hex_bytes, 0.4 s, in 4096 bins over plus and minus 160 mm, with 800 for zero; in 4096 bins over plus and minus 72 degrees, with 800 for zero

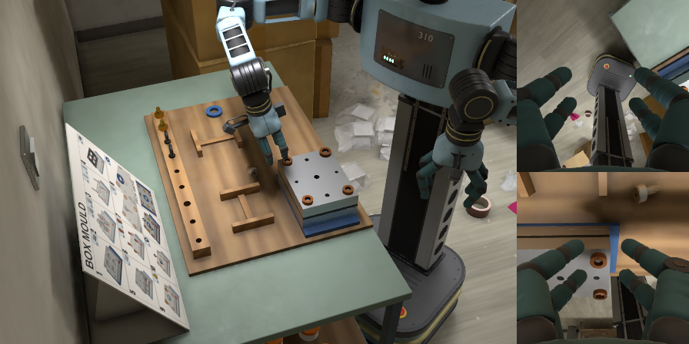R 3 903 1043, 21 97 6, -30 0 96, 36, tips 19 -26 131, 19 26 131, -19 26 131, -19 -26 131. L 329 791 783, 0 100 1, -94 0 34, 61, tips 19 39 131, 19 -39 131, -19 -38 131, -19 38 131. Base. Camera 1037, -2 68 73, 100 4 0

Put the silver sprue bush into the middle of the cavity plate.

88D9898A37127E13F5AEE800800800800800800800800800800800800800800800800800800738800800800800800800800800800800800800800800800
